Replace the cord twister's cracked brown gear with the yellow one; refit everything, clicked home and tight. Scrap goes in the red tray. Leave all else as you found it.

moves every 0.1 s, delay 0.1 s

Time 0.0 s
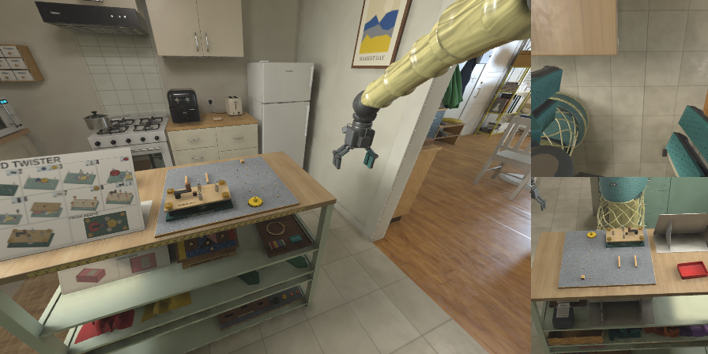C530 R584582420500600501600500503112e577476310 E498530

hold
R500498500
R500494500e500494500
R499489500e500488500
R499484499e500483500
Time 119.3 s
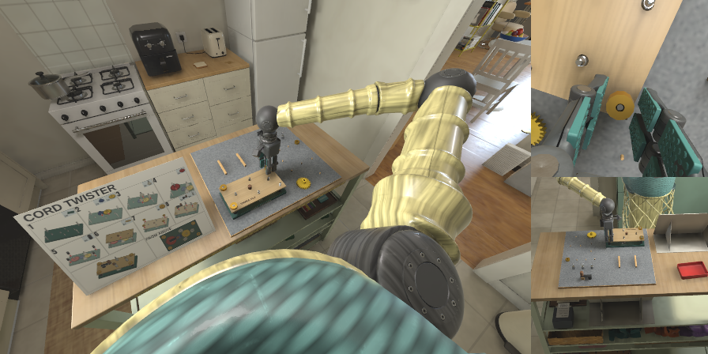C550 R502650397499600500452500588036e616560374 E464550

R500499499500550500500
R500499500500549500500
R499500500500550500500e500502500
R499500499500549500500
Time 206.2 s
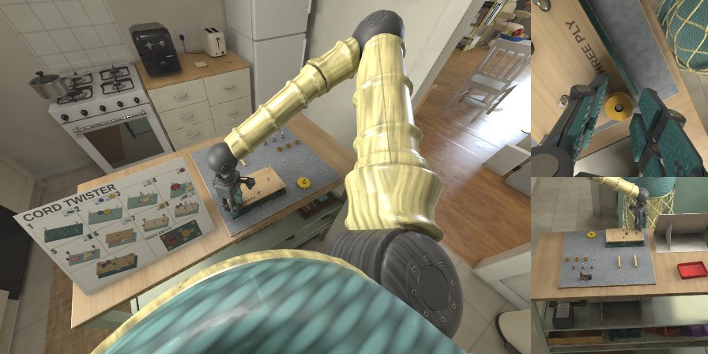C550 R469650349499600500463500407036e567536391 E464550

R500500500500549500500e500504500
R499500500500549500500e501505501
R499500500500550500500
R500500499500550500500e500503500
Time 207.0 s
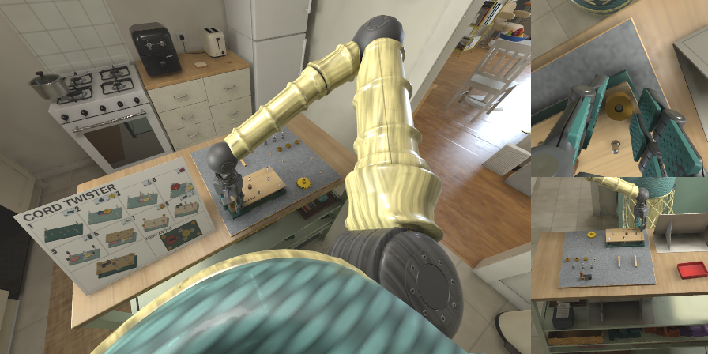C550 R469650349499600500406499533036e569538392 E464550

R500500499500549500500
R500500500500550500500e500504500
R499500500500550500500
R499500500500549500500e502504501
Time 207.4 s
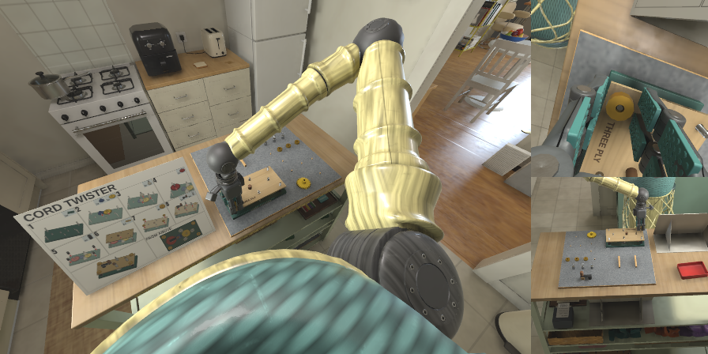C550 R469650349499600500454500589036e569540392 E464550

R500499500500549500500
R500500499500549500500e503504501
R500500499500550500500
R500500500500550500500e501504500
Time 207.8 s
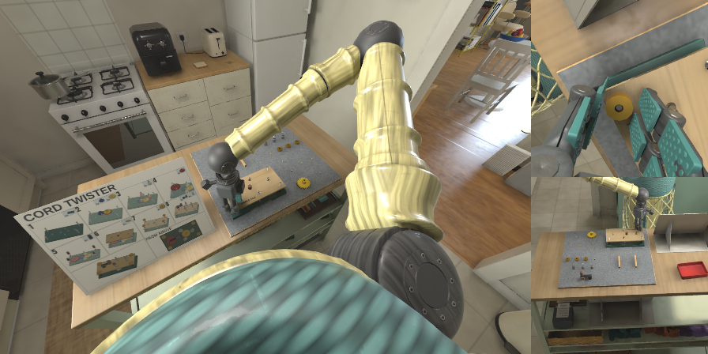C550 R469650349499600500527500596036e570541392 E464550

R499500500500549500500
R500500499500549500500e502504501
R500499500500549500500
R500500500500549500500e503504501
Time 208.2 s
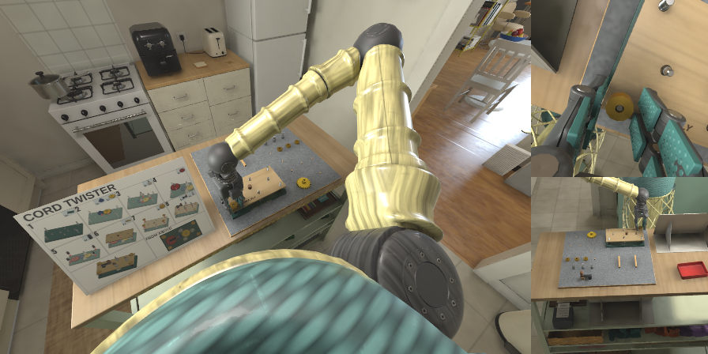C550 R469650349499600500586501551036e571543392 E464550

R499500500500550500500
R499500499500550500500e501504501
R500500499500549500500
R500500500500536500500
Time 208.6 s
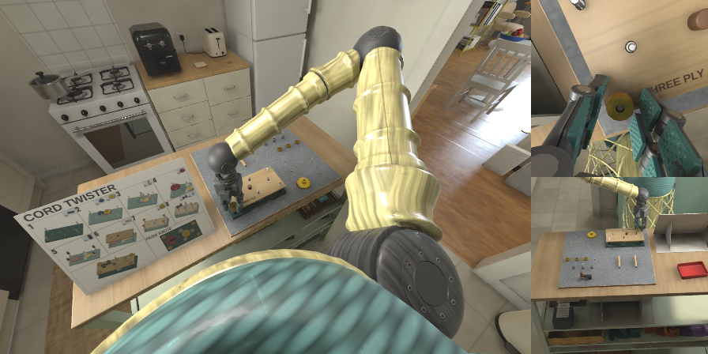C550 R469650349499600500597501477036e571544392 E464550

R500500500500516500500
hold
R500500499500500500500
hold
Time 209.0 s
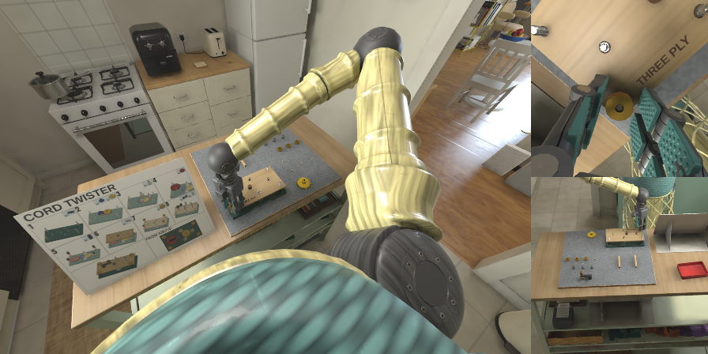C550 R469650349499600500585501447036e571544392 E464550

R499499500500500500464
hold
hold
hold
hold
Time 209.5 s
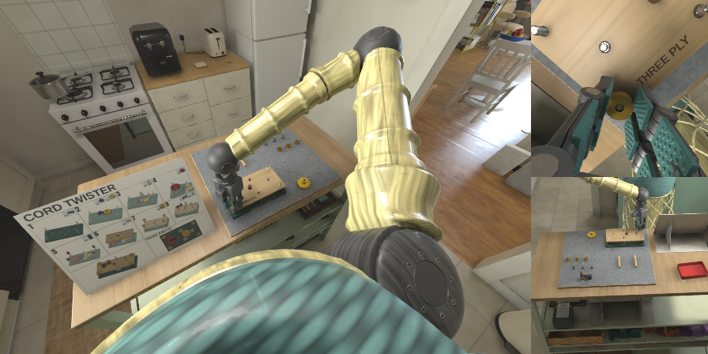C550 R469650349499600500585501447024e571544392 E464550

R500500500500487500500e502503500
R500500500500466500500
R500500500500454500500e501498500
R499500499500451500500
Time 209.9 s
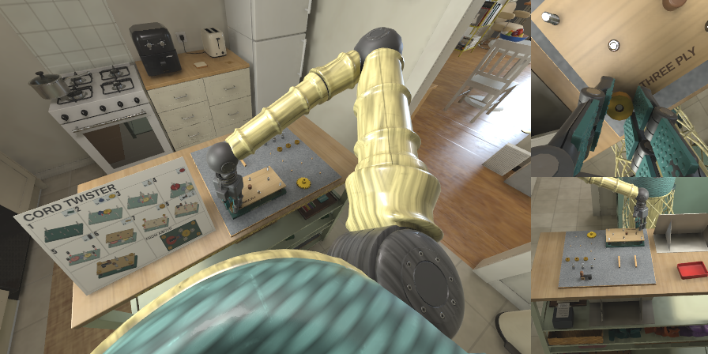C550 R469650349499600500595501469023e571544392 E464550

R499500499500451500500e499498500
R499500499500450500500
R500500500500450500500e501498500
R500500500500450500500
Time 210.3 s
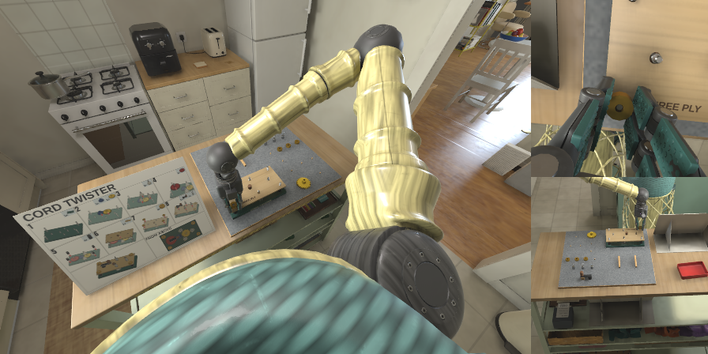C550 R469649349499600500590501543023e571542392 E464550

R500500499500451500500e499497500
R499500499500451500500
R499500499500450500500e499498500
R500500499500450500500
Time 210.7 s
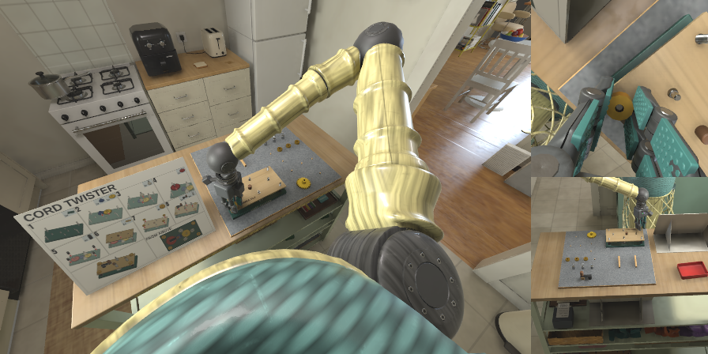C550 R469650349499600500536500593023e570541392 E464550

R500500500500451500500e501499500
R500500499500451500500
R500500499500450500500e499498500
R500500499500450500500
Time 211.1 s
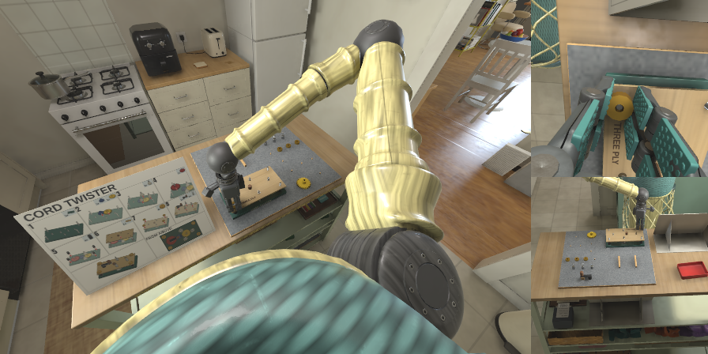C550 R469650349499600500462500593023e570540392 E464550

R500500500500450500500e499498499
R500500500500451500500e498499499
R500500500500451500500e497499499
R500500500500451500500e497498499
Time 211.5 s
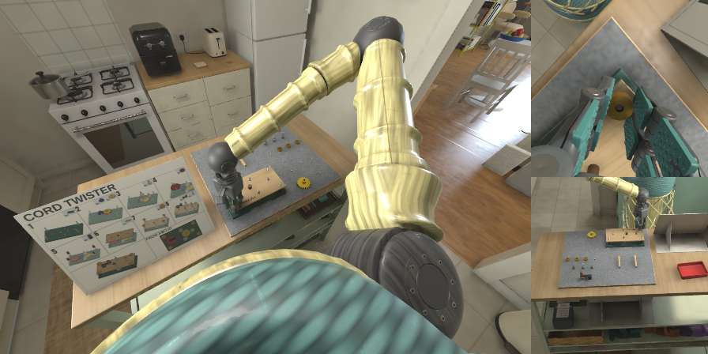C550 R469649349499600500409499541023e569539392 E464550

R500500500500450500500e498498499
R500500500500450500500e497498499
R500500500500450500500e497498499
R500500500500450500500e497498499
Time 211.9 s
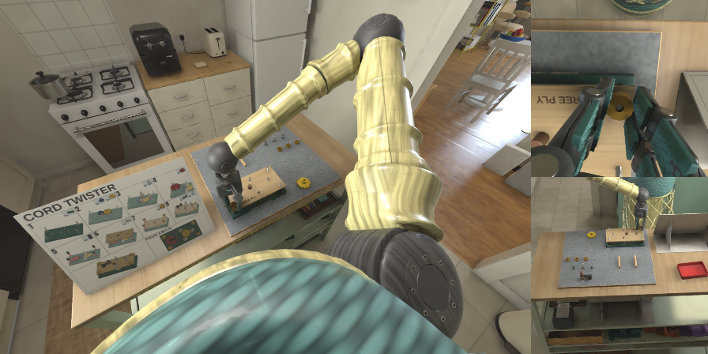C550 R469649349499600500406499467023e568537391 E464550

R500500500500450500500e497498499
R500500500500451500500e498498499
R499500500500451500500e499498500
R499500499500454500500
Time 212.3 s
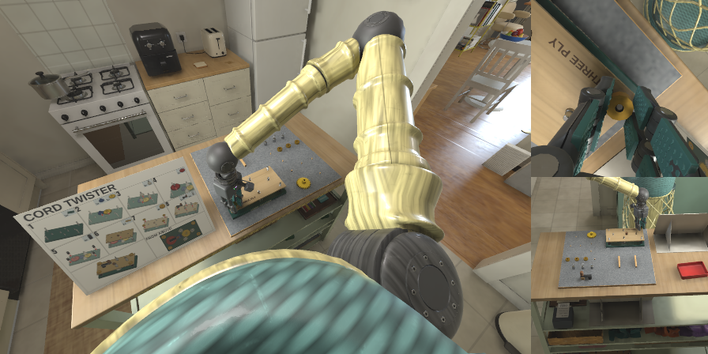C550 R469649349499600500454500411023e568536391 E464550

R500498499500472500500e500498499
R500497500500490500500
R500497500
hold
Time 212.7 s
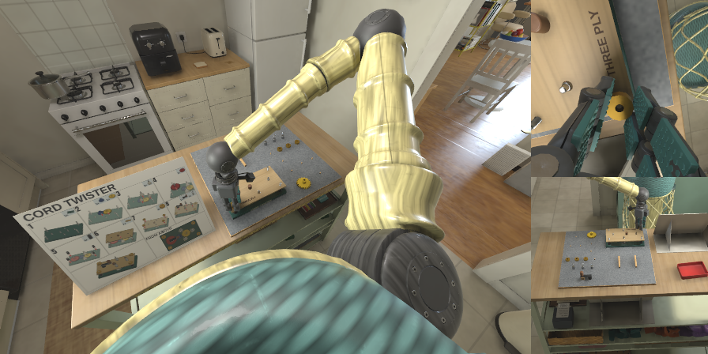C550 R469649349499600500497500400023e568535391 E464550

hold
hold
R500490499
R501480502500502500500
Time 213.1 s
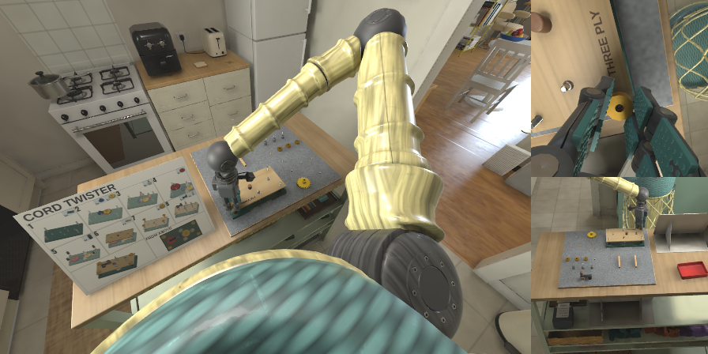C550 R469648349499600500497500400023e568535391 E464550

R505477513500512500500e522494493
R510481526500523500500e532499491
R516489538500532500500e538505490
R519497545500538500500e538510490
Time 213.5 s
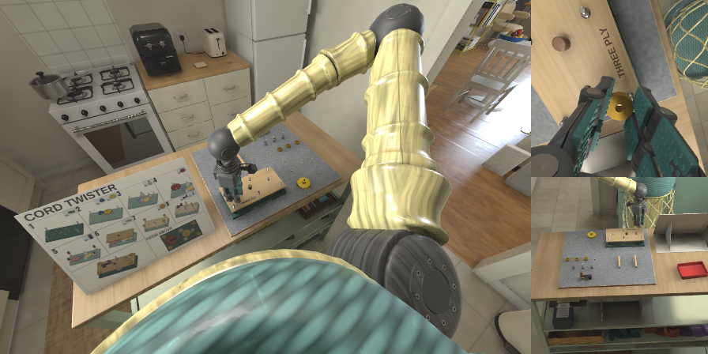C549 R472640355499600500479500402023e577533388 E464550

R520502548500541499500e534512491
R520503548501542499500e529513492
R520504548501542499500
R520505548501542499500
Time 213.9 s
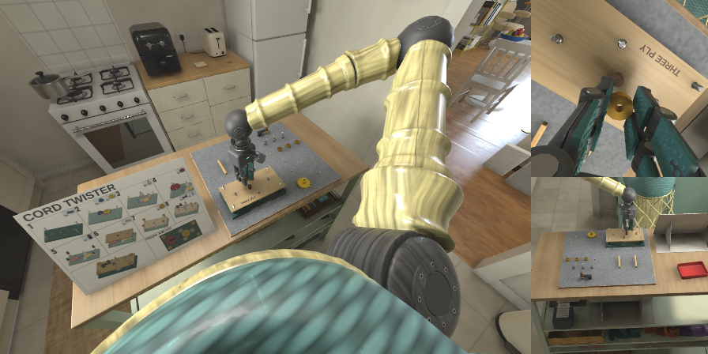C550 R481640375499600500426499432023e593538383 E464550

R520505548501542499500e519510493
R519505549501542500500e517511494
R519506548501541500500e514508495
R520507548501541499500e509507497
